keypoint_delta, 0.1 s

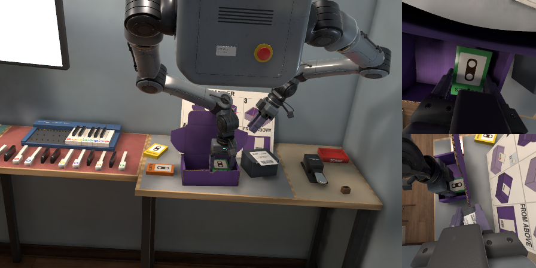R 257 639 1514, -53 85 -5, -10 0 100, 29. L 139 786 1430, -2 99 14, 99 1 10, 68. Base. Camera 835, 3 41 91, 100 -8 0

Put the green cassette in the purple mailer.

R500500500 L500521499490500499513500502
